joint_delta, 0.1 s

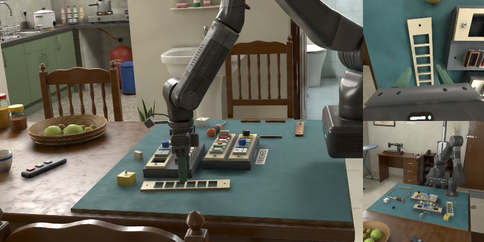R joints -27 60 84 0 36 22, 555 175 56, 0 0 -100, 8 -100 0, 63. Torso joints 526. Base. Camera 270 1503 573, 20 -94 -26, -98 -19 -7

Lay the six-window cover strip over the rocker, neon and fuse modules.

R500527494500478500511 B500500500
